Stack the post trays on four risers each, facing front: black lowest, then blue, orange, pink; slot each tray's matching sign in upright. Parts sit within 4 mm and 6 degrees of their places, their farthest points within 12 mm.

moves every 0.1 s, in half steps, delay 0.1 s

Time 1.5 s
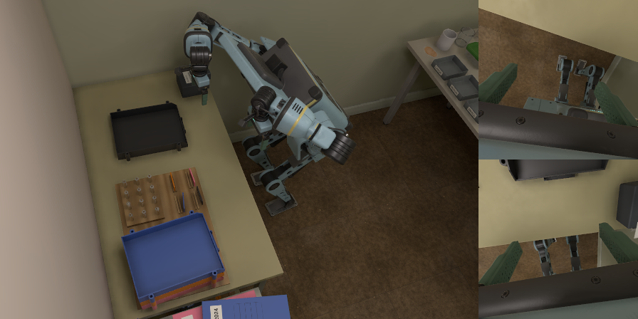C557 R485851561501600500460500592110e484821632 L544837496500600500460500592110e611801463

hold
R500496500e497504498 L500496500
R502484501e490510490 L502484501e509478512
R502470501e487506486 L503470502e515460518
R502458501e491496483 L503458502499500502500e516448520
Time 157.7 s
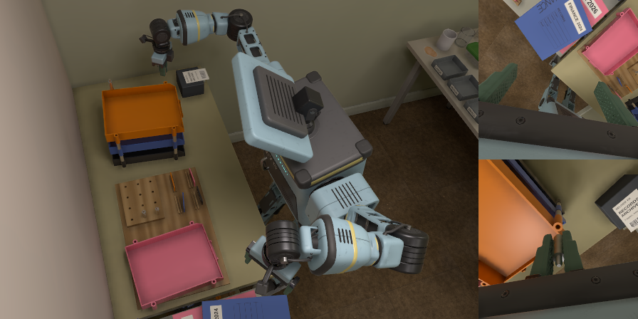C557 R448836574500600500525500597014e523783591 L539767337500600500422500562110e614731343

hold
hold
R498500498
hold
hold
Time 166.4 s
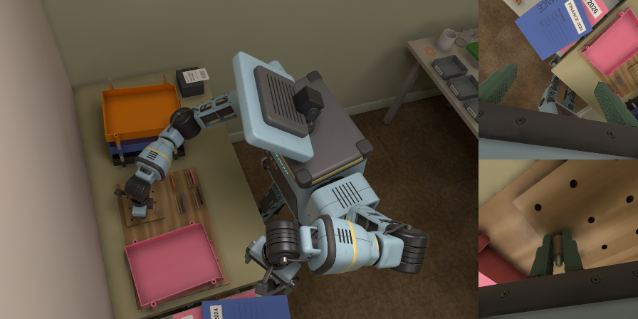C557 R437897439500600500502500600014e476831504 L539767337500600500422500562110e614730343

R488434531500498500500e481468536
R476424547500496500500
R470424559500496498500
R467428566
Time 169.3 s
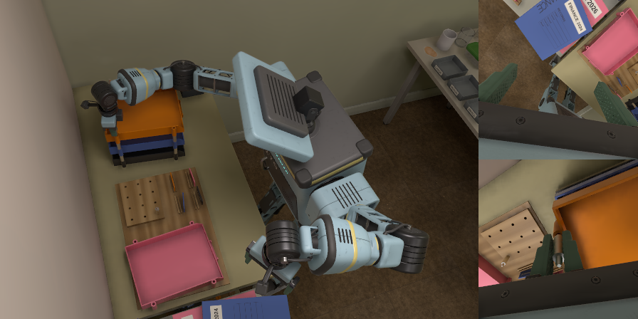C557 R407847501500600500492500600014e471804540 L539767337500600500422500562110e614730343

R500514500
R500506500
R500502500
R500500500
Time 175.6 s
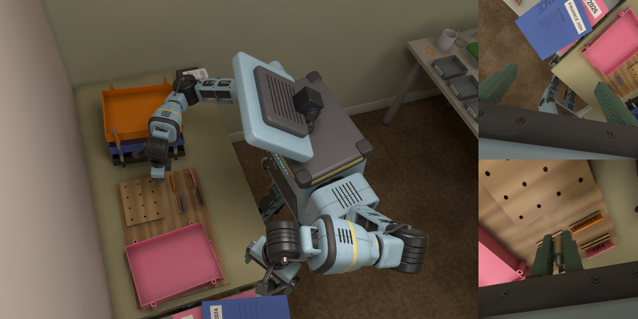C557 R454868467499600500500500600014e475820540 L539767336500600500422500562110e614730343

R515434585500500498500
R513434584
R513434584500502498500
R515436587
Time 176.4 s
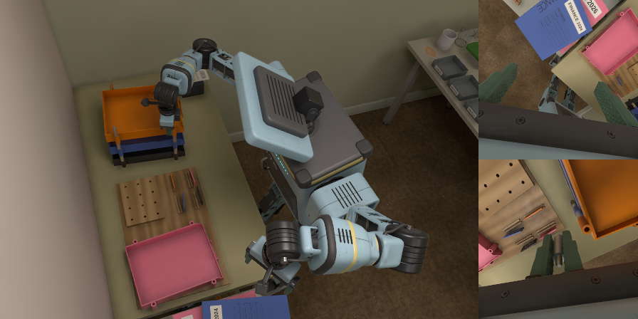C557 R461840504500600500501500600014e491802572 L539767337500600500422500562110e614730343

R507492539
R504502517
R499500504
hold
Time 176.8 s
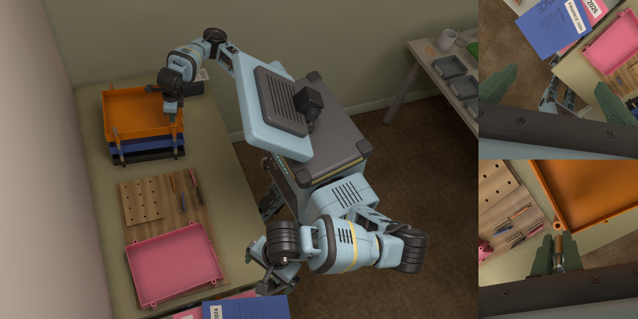C557 R463836513500600500501500600014e499797579 L539767337500600500422500562110e614730343

hold
R500514498
R498528498
R498538498
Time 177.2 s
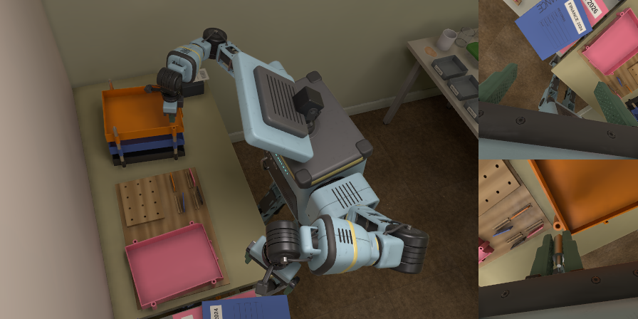C557 R462837513500600500501500600014e499797579 L539767337500600500422500562110e614730343

R498540500
R500540500
R500536500
R500526500
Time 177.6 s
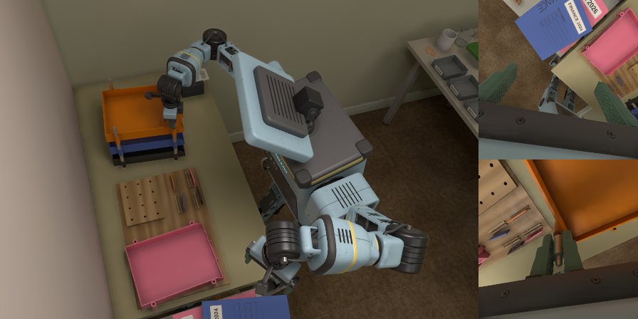C557 R462846513500600500501500600014e499798579 L539767337500600500422500562110e614730343

R500516500
R500506500
R500502500
hold
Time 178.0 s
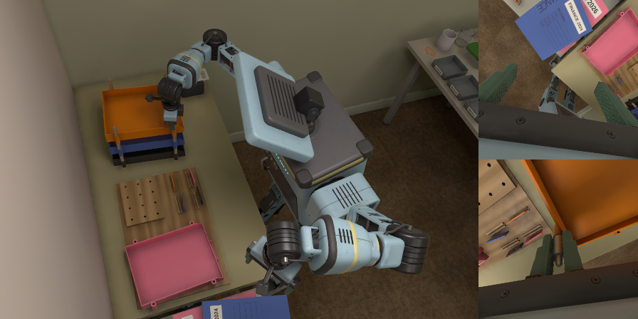C557 R462848513500600500501500600014e499799579 L539767336500600500422500562110e614730343

hold
hold
hold
R500502500500500500518
hold
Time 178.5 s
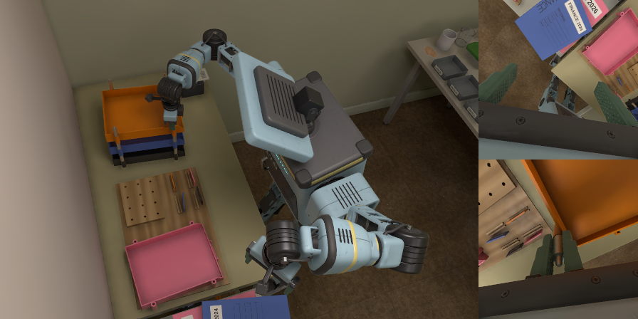C557 R462848513500600500501500600014e499799579 L539767337500600500422500562110e614730343

hold
hold
R500496500
R500482500
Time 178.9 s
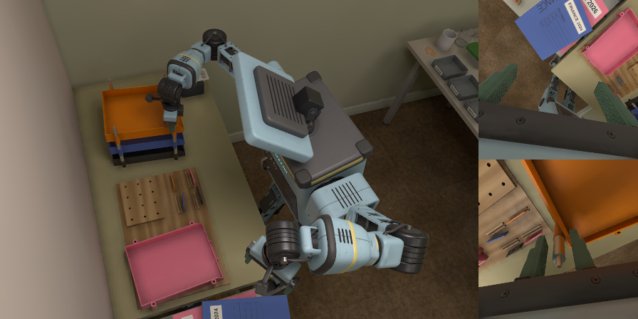C557 R462848513500600500501500600032e499799580 L539767337500600500422500562110e614730343

R500462500
R500436500
R499420496e485486490
R499434480500498500500
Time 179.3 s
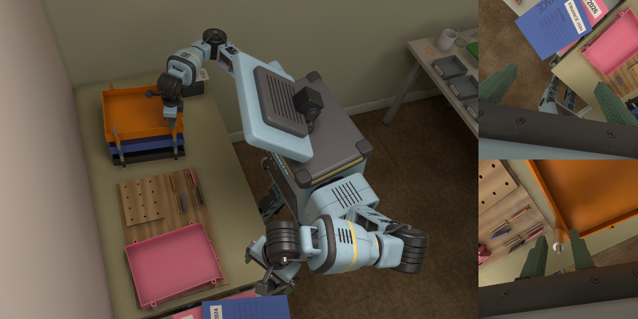C557 R462840513500600500501500600032e499798579 L539767337500600500422500562110e614730343

R499462458500496500500
R497496431500492498500
R494522408500490498500
R495540401500490500500
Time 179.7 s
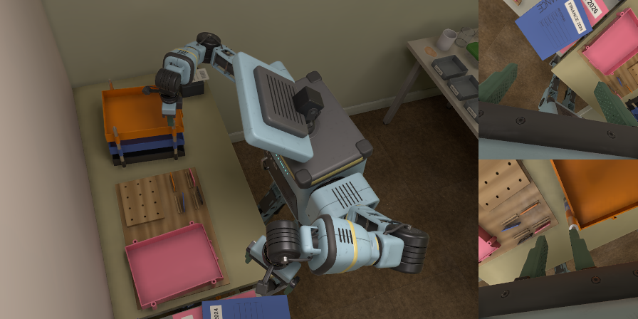C557 R462831504500600500498500600032e490799572 L539767337500600500422500562110e614730343

R496548403500490502500e449522427
R498552407500490500500e455518426
R496552407500488500500e460526422
R496556407500488500500e466534419
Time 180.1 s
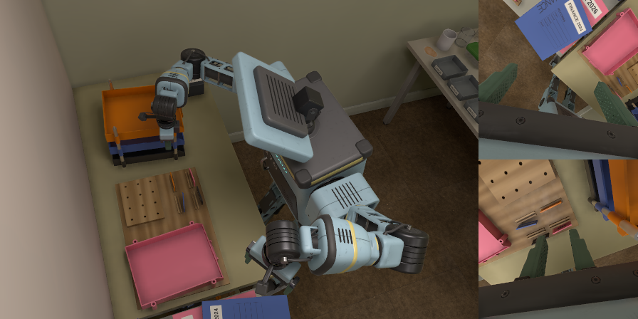C557 R461841483500600500490500600032e478805555 L539767337500600500422500562110e614730343

R496556407500488502500e472534420
R496556409500488502500e478532419
R496556409498488500500e482532417
R496554409498488500500e489528416
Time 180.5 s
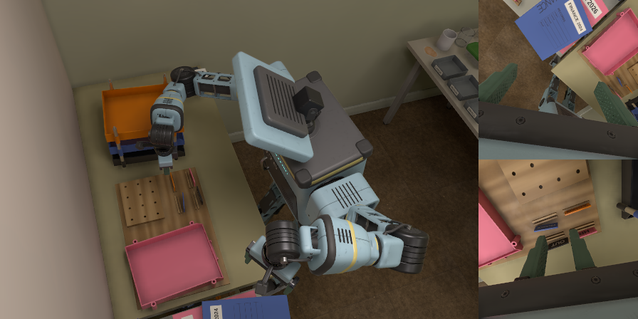C557 R460853463500600501481499598032e472812537 L539767336500600500422500562110e614730343

R498556409500488502500e493526414
R496556407500488502500
R496558409500488500500
R495558411498490500500
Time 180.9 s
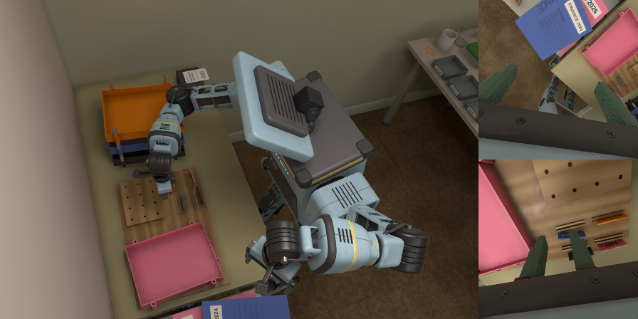C557 R459865443500600500473500596032e470818518 L539767337500600500422500562110e614730343

R495558411498490502500
R497562415500490502500
R496562421500492502500
R497552443498494500500
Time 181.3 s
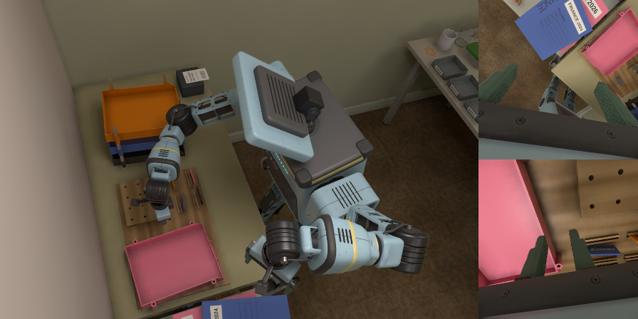C557 R458879424500600501465500594032e473823498 L539767337500600500422500562110e614730343

R498538469
R497520490
R498506498
R498500500500500502500
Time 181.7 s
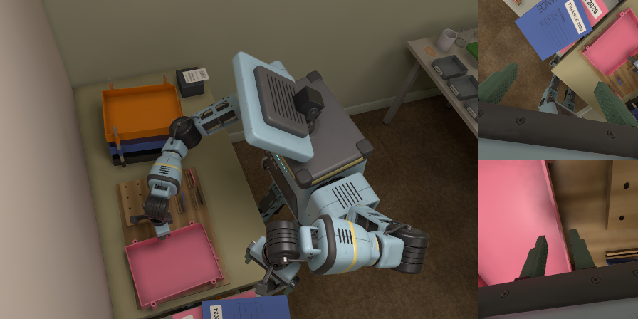C557 R458887416501600500463500593032e477826489 L539767336500600500422500562110e614730343

hold
hold
R501514504
R503530508
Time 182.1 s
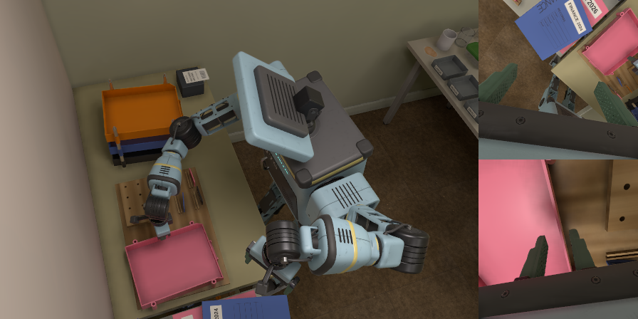C557 R458887416500600500462500593032e477826489 L539767336500600500422500562110e614730343

R503550506
R500558502
R500552500
R500536498
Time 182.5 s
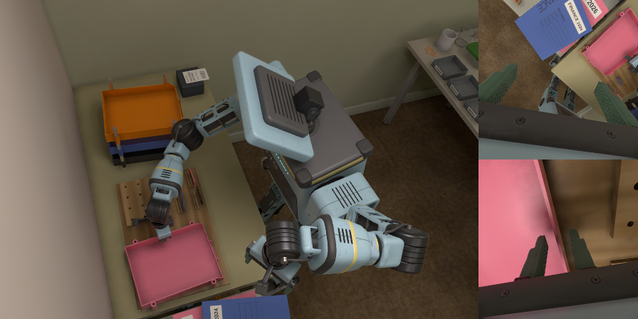C557 R458897417500600500463500593032e479830489 L539767337500600500422500562110e614730343

R500520500
hold
hold
R500500500500500500468
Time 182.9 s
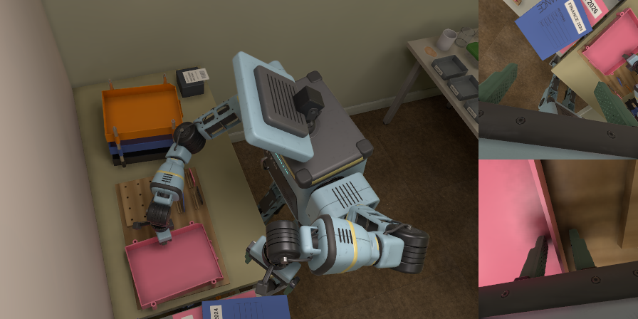C557 R458902417500600500462500593032e480832488 L539767337500600500422500562110e614730343

hold
hold
hold
hold
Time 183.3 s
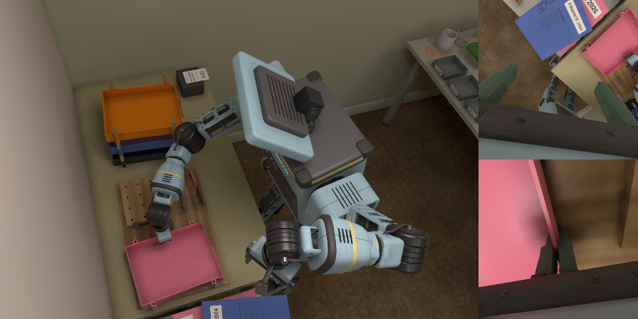C557 R458902417500600500462500593004e480832488 L539767337500600500422500562110e614730343

hold
R500484500
R500464500
R500432500
R502404502496502498500
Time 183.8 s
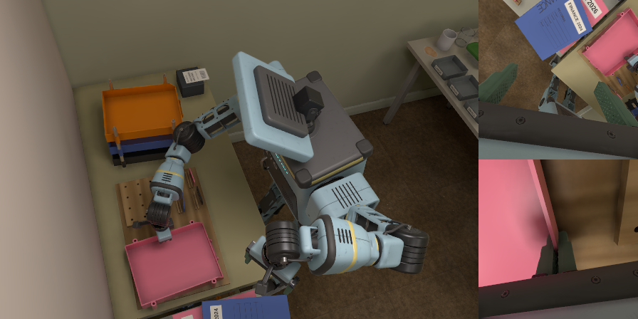C557 R458899417499600502462498593004e479831488 L539767336500600500422500562110e614730343

R501390510
R498386516496502498500e472454529
R497388526e472452533
R494390533498504500500e475454537
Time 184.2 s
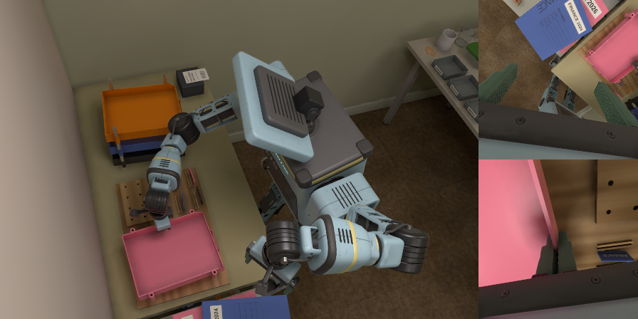C557 R458877419500600501463499593004e474823493 L539767337500600500422500562110e614730343

R490394545e478458546
R487398557496504498500e477448555
R483410570496504498500e477438572
R478420580498504500500e481432582
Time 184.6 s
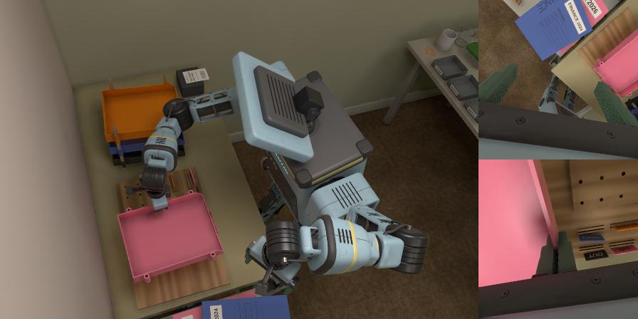C557 R456854428500600500465499594004e469812502 L539767336500600500422500562110e614730343

R476434590498504498500e491446588
R473444597498504498500e498454595
R471456603498504498500e507458600
R470466607e515470599
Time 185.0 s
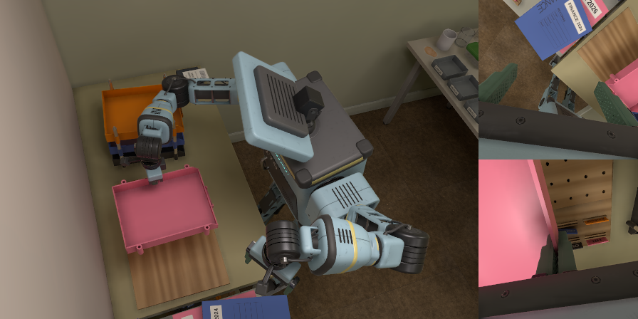C557 R451840448500600501467499594004e467800520 L539767336500600500422500562110e614730343

R470468607496504499500e522482598
R472472607e526490592
R472472607498504500500e529490584
R470470607498504500500e534488579
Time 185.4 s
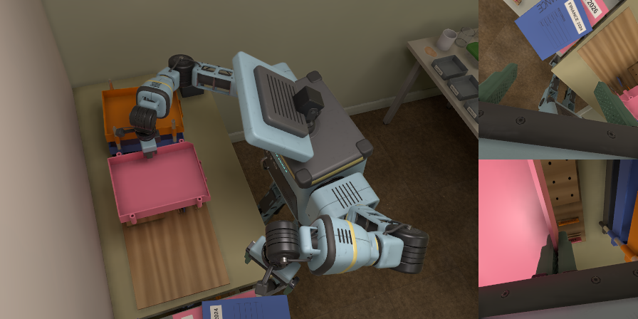C557 R445833471500600500469500595004e471795540 L539767337500600500422500562110e614730343

R472472607498504498500e535490573
R472470607496504498500e537488569
R472472607e538490561
R470470605498504500500e539490555
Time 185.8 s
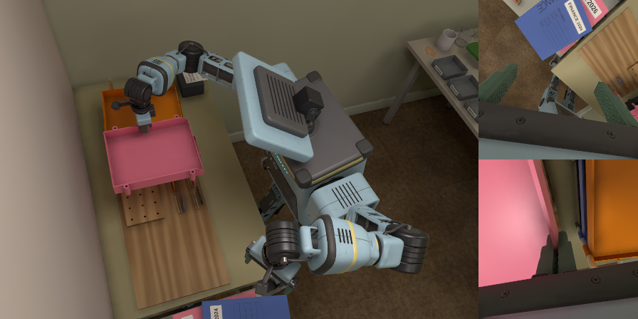C557 R438828494500600500471500596004e478793556 L539767337500600500422500562110e614731343

R470472605498506500500e534488547
R472474607
R472470607498504500500
R472470607
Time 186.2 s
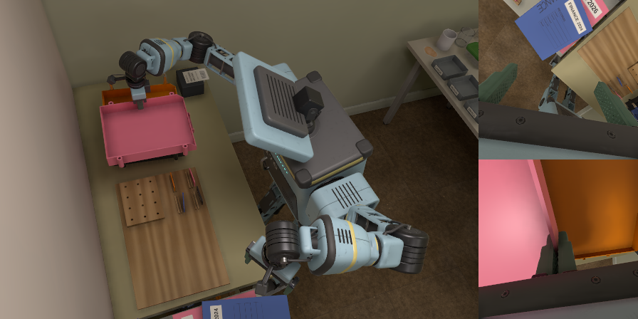C557 R432822518501600500473500596004e485791567 L539767336500600500422500562110e614731343

R472474607498504500500
R470480607
R470490607496504499500
R470502605
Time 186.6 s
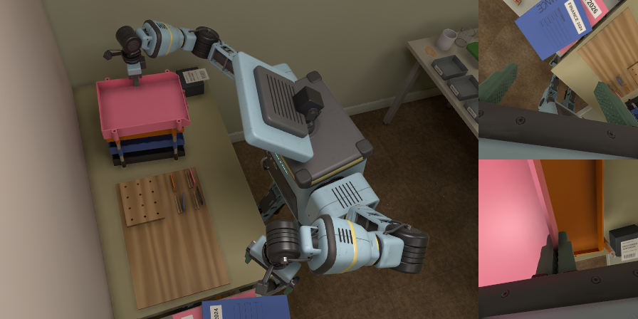C557 R426817542501600500475500597004e490789572 L539767337500600500422500562110e614730343

R474524593498504502500
R478544574
R486550543
R494546517
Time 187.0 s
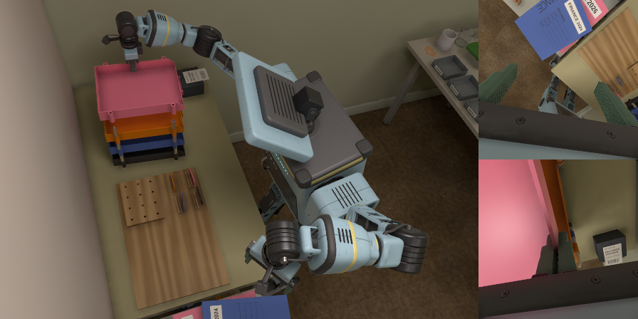C557 R421821562500600500477500597004e492790574 L539767337500600500422500562110e614730343

R498534502
R501522496
hold
R502502498
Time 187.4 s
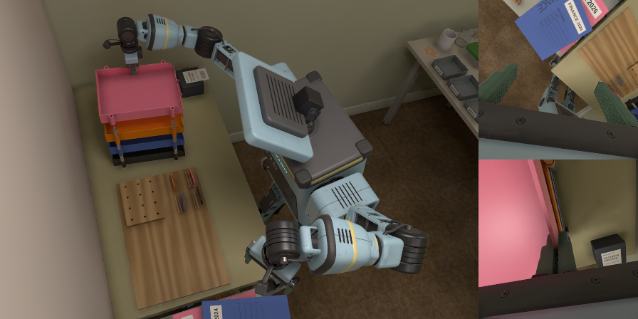C557 R420830564499600500477500597004e494792575 L539767337500600500422500562110e614730343

R502498498496500498500
hold
R500496498
R500498500496502499500
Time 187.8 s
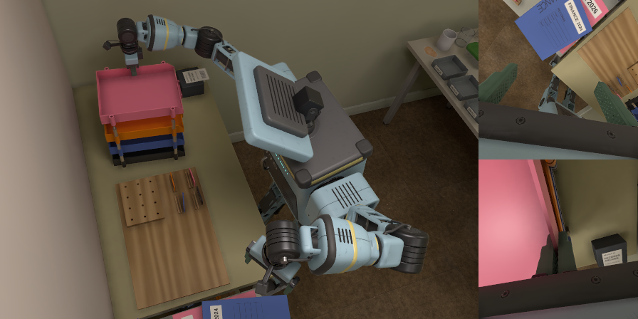C557 R420830564500600500477500597004e494792575 L539767337500600500422500562110e614730343

R502502498
R504508499
R504510499
R502512498
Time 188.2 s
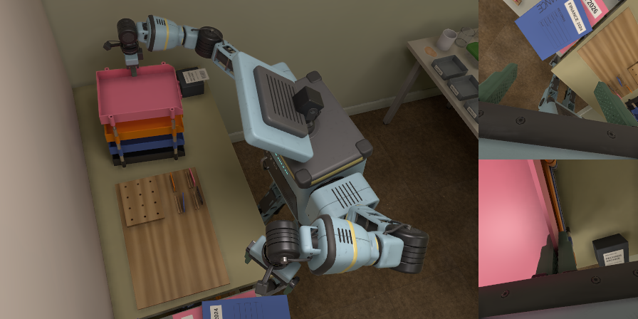C557 R420831564500600499478501598004e494792575 L539767337500600500422500562110e614730343

R500512498
R500512500
hold
hold
